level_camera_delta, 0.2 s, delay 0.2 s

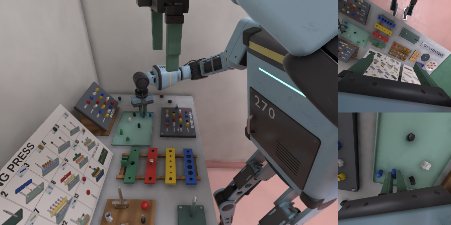R -131 608 830, 0 100 0, -90 0 -43, 11. L -7 109 348, 0 100 0, 25 0 -97, 110. Base. Camera 632, 1 58 81, 100 -2 0

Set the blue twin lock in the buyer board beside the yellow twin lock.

R510464496499503499489 L500500500
